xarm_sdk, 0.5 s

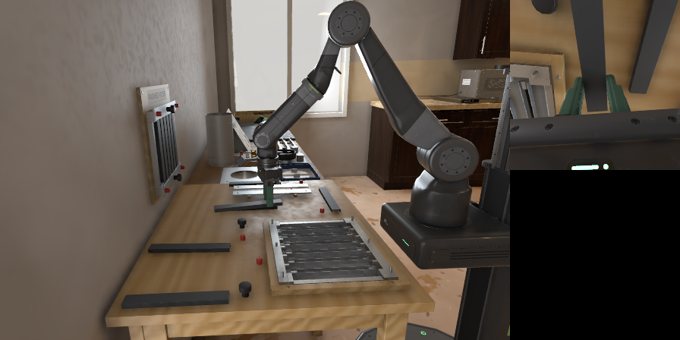R 531 -162 60, 0 0 -100, 17 -99 0, 29. Base. Camera 591 824 464, -2 -96 -29, -100 3 -3
arm.set_servo_cartesian([530.6, -162.0, 60.0, -179.9, 0.2, 9.9])
arm.set_gripper_position(226)
base.move(0.0, 0.0, 0.0)

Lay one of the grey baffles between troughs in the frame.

arm.set_servo_cartesian([462.0, -48.2, 69.2, -179.8, 1.2, 6.6])
arm.set_gripper_position(0)
base.move(0.0, 0.1, 0.0)
